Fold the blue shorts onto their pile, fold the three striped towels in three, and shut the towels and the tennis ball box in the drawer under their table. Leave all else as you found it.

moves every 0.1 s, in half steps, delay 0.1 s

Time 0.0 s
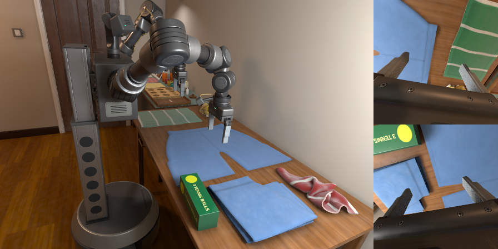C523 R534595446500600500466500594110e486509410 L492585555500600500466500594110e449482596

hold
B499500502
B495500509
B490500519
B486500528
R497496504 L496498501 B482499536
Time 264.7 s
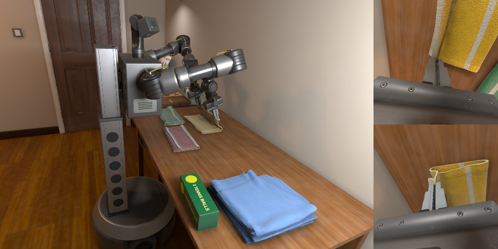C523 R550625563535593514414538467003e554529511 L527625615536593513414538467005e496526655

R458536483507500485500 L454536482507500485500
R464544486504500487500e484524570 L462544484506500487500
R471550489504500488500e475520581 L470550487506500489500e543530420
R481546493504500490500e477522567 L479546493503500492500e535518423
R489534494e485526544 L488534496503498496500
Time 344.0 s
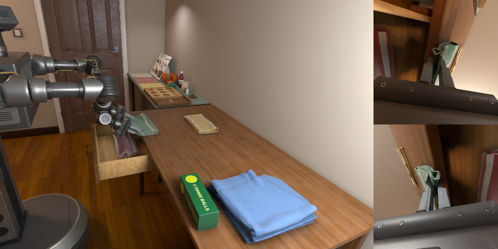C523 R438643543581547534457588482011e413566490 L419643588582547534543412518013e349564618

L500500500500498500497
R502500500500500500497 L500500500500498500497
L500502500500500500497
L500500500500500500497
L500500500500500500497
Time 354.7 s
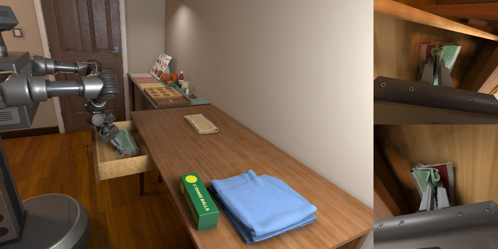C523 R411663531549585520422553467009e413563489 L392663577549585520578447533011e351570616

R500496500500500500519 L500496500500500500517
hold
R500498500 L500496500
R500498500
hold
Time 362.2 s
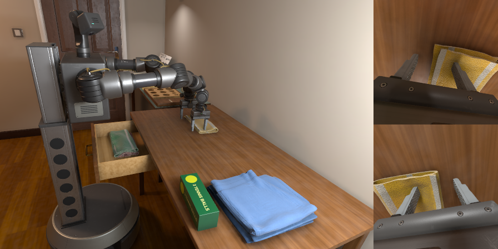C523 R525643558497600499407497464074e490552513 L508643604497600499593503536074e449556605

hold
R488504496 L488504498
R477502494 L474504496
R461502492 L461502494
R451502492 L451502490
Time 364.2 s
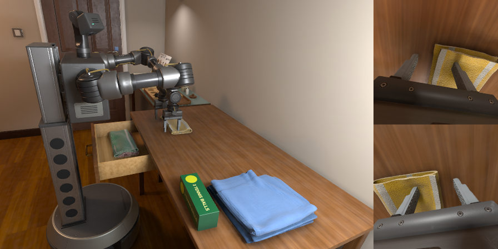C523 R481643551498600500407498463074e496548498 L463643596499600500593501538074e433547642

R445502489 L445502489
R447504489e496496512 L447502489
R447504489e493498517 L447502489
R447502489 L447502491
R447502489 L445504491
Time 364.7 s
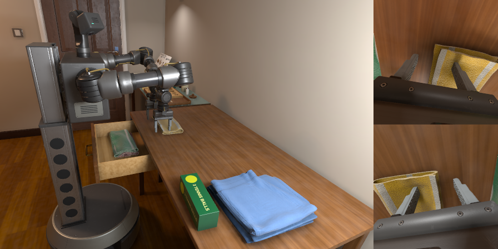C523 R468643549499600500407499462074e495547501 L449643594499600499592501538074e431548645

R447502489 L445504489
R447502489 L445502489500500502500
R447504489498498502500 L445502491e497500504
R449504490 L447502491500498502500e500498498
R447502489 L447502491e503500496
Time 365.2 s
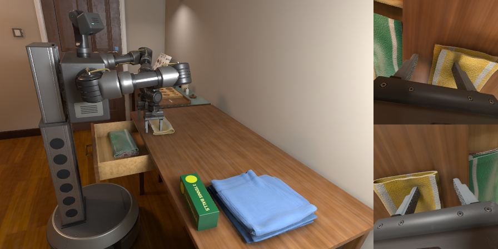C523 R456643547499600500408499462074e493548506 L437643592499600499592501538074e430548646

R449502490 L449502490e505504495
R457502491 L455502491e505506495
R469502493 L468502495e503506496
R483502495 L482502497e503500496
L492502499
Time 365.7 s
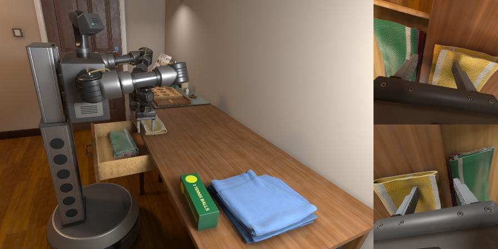C523 R445643545499600499408499461074e490549513 L427643590499600499592501539074e431548645

hold
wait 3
R498504500
R500504500 L500502502 B499500500
R502502500 L504502503 B498500500
R504502501 L504502503 B497500500
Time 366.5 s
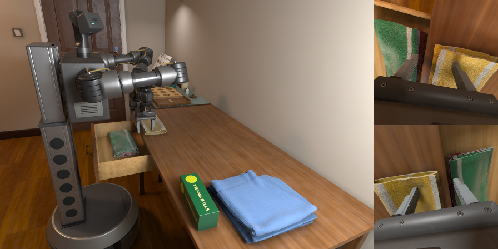C523 R445643545499600499408499461074e490549513 L427643590499600499592501539074e430548645

R506504503 L506502503 B496500500
R508504503 L508502503 B495500500
R508502503 L509502506 B495500500
R510502504 L509502506 B494500501
R512504504 L513504506 B493500501
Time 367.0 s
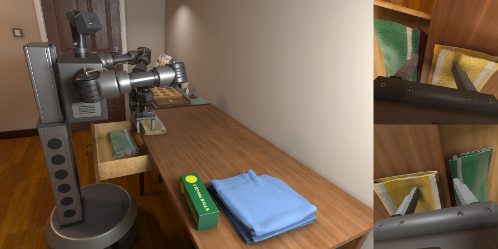C523 R445643545499600499408499461074e489549511 L427643590499600499592501539074e428548645

R513504504 L513502506 B493500500
R515502507 L515502507 B492500500
R517502507 L517502509 B491500500
R517502507 L519502509 B490500501
R519504509 L519502509 B490500501
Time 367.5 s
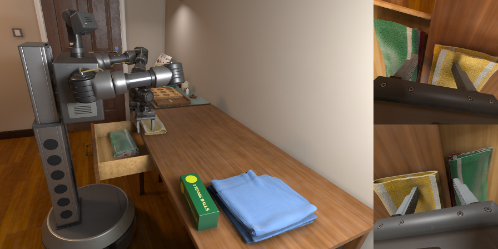C523 R445643545499600499408499461074e486549508 L426643590499600499592501539074e423548645

R521504509 L521504509 B489500501
R523502510 L522504512 B488500501
R525502510 L524502512 B488500501
R523502510 L524502512 B488500500
R525504510 L526504512 B487500500
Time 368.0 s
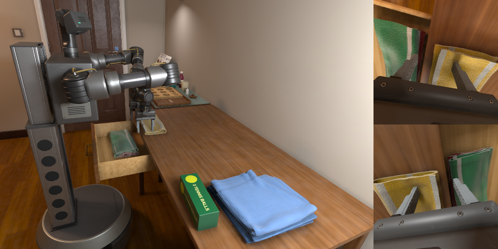C523 R445643545499600499408498461074e480549502 L427643590499600499592501539074e414548643

R527504510500500500500 L526502512500502500500 B486500501
R529502511 L528502513 B486500501
R528502513 L528502515 B485500501
R530504513500500502500e501494496 L530504515 B485500501
R530504513e503496494 L530502513 B485500501
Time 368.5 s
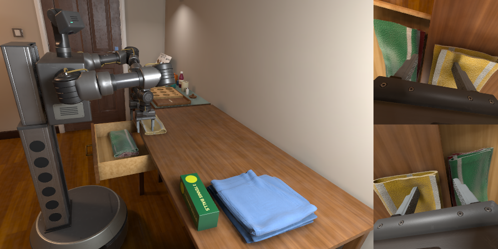C523 R445643545499600499408499461074e473548498 L427643590499600499592501539074e406548641

R530502513 L530502515 B484500501
R532504513 L532504515 B484500501
R533502511 L534502514 B483500501
R532502513 L534502516 B483500500
R534504514500502500500 L534504516 B483500500
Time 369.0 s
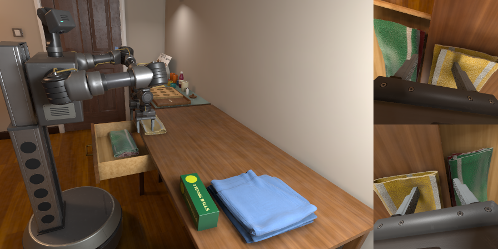C523 R445643545499600500408499461074e467548495 L427643590499600499592501539074e400548638

R534504514 L534502514 B484500501
R534504514 L534502516e508496489 B483500501
R536504514 L536504518e508494489 B483500501
R534502514 L534502516 B483500501
R534502514 L534502516 B483500501
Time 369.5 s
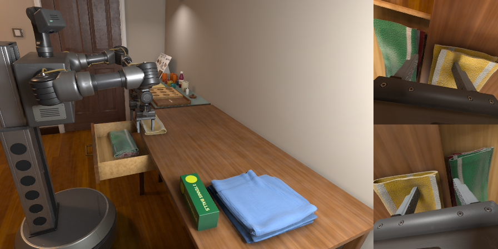C523 R445643545499600500408499461074e456548492 L427643590499600499592501539074e391547631

R536504514 L536504516 B483500501
R534502514 L534504516500502502500 B483500501
R534504514 L534504516 B483500501
R534504514 L534502516 B483500501
R535504512 L534504514 B483500500
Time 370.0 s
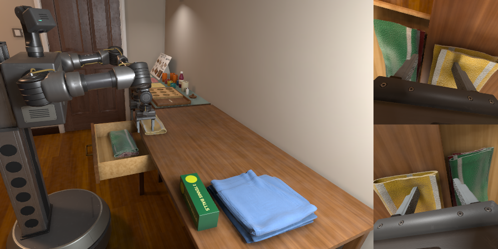C523 R446643546499600500408499461074e447549490 L427643590499600499592502539074e384548624

R533502511 L534504514 B484500500
R533504511498502502500 L532502513 B484500501
R532504513 L532504515 B484500501
R532502513 L530504515 B484500501
R531504511500500500500 L530504513 B485500501
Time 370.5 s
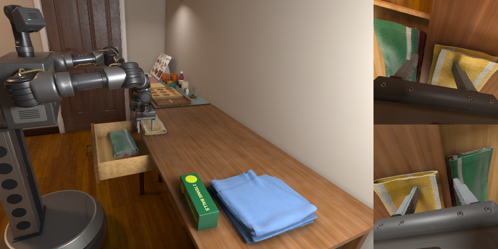C523 R446643545498600499408498461074e439549490 L427643590499600499592502539074e380549618

R529504511e492502515 L528504513 B486500501
R529504511e489500518 L528504513 B486500501
R529504511 L528502513 B486500500
R529504511 L526504512 B487500500
R527504508 L527504510500502500500 B487500500
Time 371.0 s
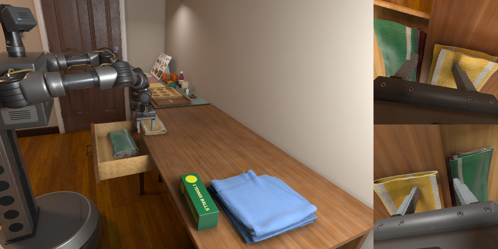C523 R446643545499600500408499461074e428550492 L427643590499600499592501539074e374550609

R525504510 L525504510 B488500501
R523504510 L523504510 B489500501
R521504509 L521504509 B489500501
R521504507 L523504510 B489500500
R519502505 L519502507 B491500500
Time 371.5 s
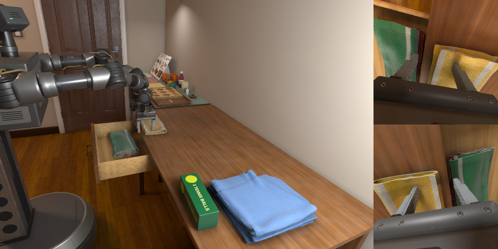C523 R446643545499600499408499461074e421552494 L427643590499600499592501538074e372551603

R517504505 L517504507 B492500500
R517504507 L517504507 B492500501
R515504505 L515502507 B492500501
R513504504 L513502506 B493500500
R512504504 L513504506 B494500500
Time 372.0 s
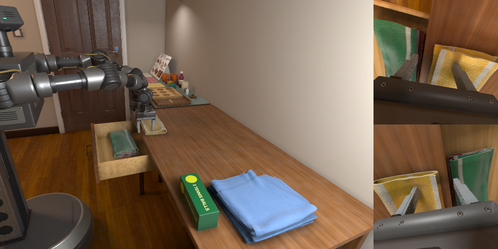C523 R446643545499600500408499461074e414554496 L427643590499600499592501539074e370552596

R510504504 L512504504 B495500500
R508504503500502502500 L508504503 B496500500
R508504503 L506504503 B497500500
R506504501 L506504501 B497500500
R504504501 L504504501
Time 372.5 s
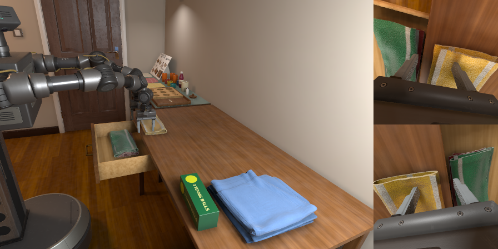C523 R446643545498600500408498461074e408556498 L427643590499600499592501539074e369554591

hold
L502504500
hold
hold
R498502500500500500493 L498502500500500500493
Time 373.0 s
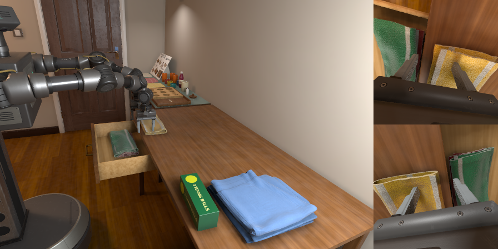C523 R446643545499600500408499461074e408556499 L428643590499600499592501539074e369554591

R494504497500500498486 L492504499500500498486
R491508494501500494500 L488506498503500496500
R487508494504500490500 L485508495506500491500
R487506494506500487500 L487508496506500487500
R489508494507500485500 L488508496507500485500
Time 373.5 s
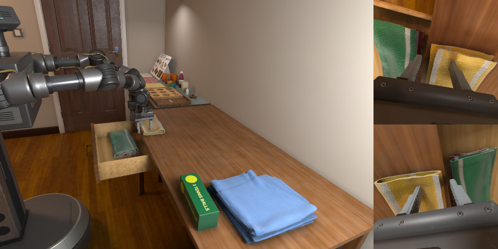C523 R444644544507600503408507462060e414553491 L425644590507600503592493539060e365552600

R490508496507500483500 L492508497507500483500
R492508497509500481500 L492508497507502481500
R492508497509498483500 L492508497509502481500
R492508497509498483500 L490508496509500483500
R492508499509500483500 L492508497507500483500
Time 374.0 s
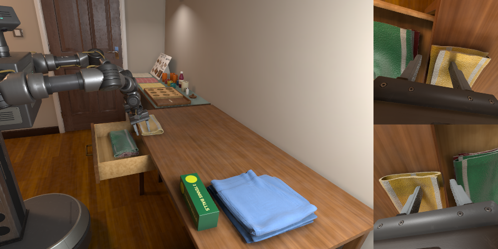C523 R443645544524597510411526462060e419551482 L424645589524596510589474537060e359552609

R492508497507500481500 L492508497507500483500
R492508497507500481500 L492508497507500483500
R492508497509500483500 L492508497509500481500
R494508497509500483500 L494508497509500481500
R494508497507500483500 L494508497507500483500
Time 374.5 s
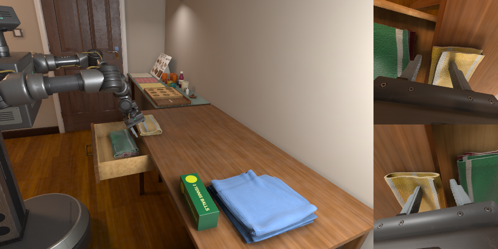C523 R441647543539591517416542465060e420552480 L422646588539590517583457535060e356553613

R494508497507500481500 L494508499507500483500
R494506497507500481500 L494508499509500481500
R494506497507500483500 L494508497509500481500e496508501
R494508497509500483500 L494508497507500483500
R494508497509500481500 L494506497509500483500
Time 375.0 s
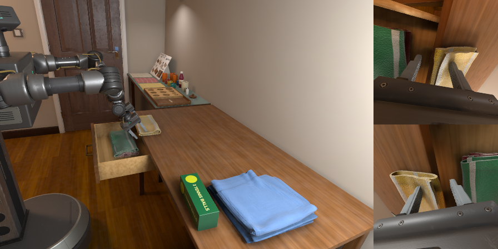C523 R440648543555580523426560469060e420555481 L421648588555580523574440531060e355556615

R494508497507500481500 L492508497509500481500
R494506499507500481500 L494508497509502481500
R494506497507500481500 L494506499507500483500
R494506497509500481500 L494506497507500483500
R494506497507500481500e486520524 L494506497509500481500
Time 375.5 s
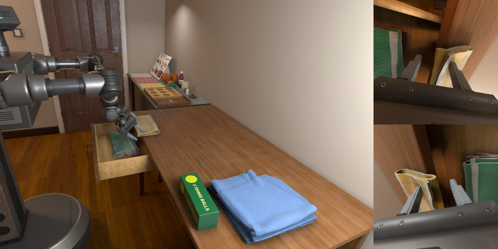C523 R439649542569567529438574474060e418559485 L420649588568567529562426526060e354562616

R494508497507500481500 L494506497509500481500
R494506497507500483500 L494506497509500483500
R494506497507500481500 L494506497509500481500
R494506497507500483500 L494506497509502483500
R496506499507500485500 L494506497507502485500
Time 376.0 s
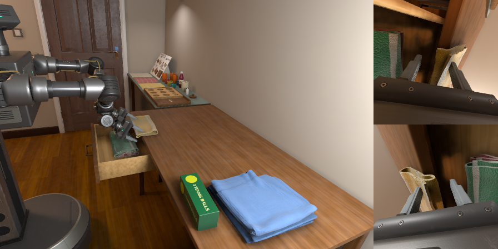C523 R438650542579552533452585480060e414567490 L419650587579552534548414520060e355565614

R498504500506500489500 L496504497504500490500
L498504498503500496500
hold
hold
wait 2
R500498500500500500500 L502498500500500500500
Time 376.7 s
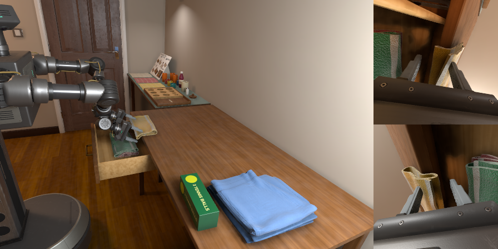C523 R437650542582547534457588482060e412571491 L418650587581547535543412518060e357565612

R502492500500500498500 L504492503500500498500
R506490501 L506490503
R508488503500500498497 L508488503500500498497
R512488504 L510488504
R511490506500500498491 L511490506500500498491
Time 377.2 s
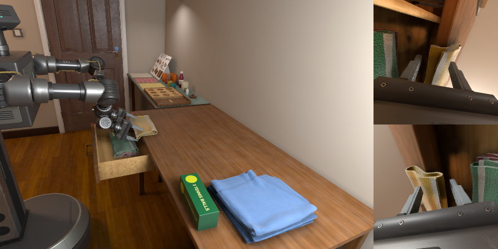C523 R439648542582545534458589483057e413569491 L420648587582545535542411518057e357564613

R508490503500500498500 L508490503502500498500
R502490500500500498490 L502488500502502498490
R496488497 L494490497
R490486496500500500490 L490488496500500500490
R488488496e496492510 L490488496
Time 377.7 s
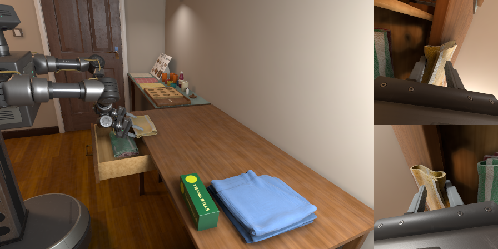C523 R440645542583544534459590483034e413568491 L420645588583544535541410516034e357562612

R490492496500500502490e492484513 L490490496498500500490
R492494497e492482515 L493494495498500502500
R495494495500500502497e492482511 L494494497500500502497
R496496497
hold
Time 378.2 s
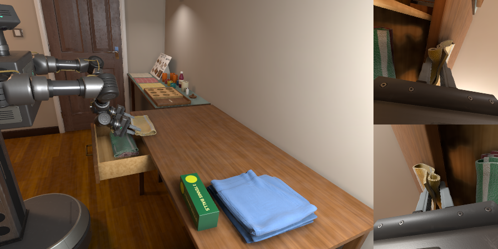C523 R437643542582546535458589482018e411565494 L418643587582545534542411517018e353564616

hold
hold
R500500500500500500496 L500500500500500502496
L498500500
R498502500498500502496 L498502500498500502496
hold
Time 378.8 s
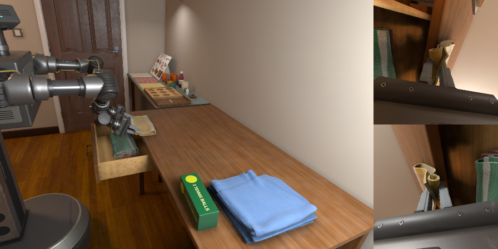C523 R437643542582546534458589482013e411564494 L418643587582546534543411517013e353565617

R500502500500500502496 L500502498500500502496
hold
hold
hold
R498500500500500500497 L498500500500500500497
hold
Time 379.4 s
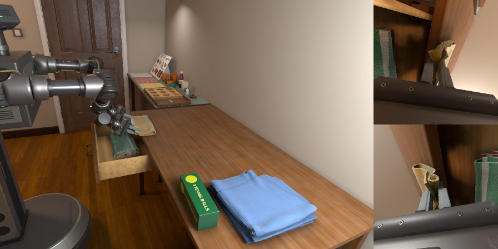C523 R437643542582547534457588482012e412564494 L418643587582547534543412518011e353565617

hold
L500500500
hold
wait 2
R498494498497500506500 L498494498497500506500
R496486497496500510500 L496488497496500510500
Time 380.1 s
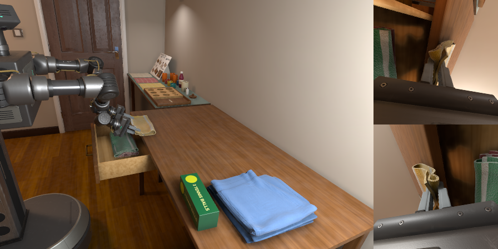C523 R437643541581548534456588481012e412563493 L418643586581548534545412518011e351567619

R494478497494500513500e510452491 L492480497494500513500
R490476496493500515500e503440496 L491474494493500515500
R489472494493500517497e506438489 L488472496493500517500e493520503
R487472494493500517500 L487472496493500517500e507486495
R485472493491500517500 L487474496493498517500e520456491
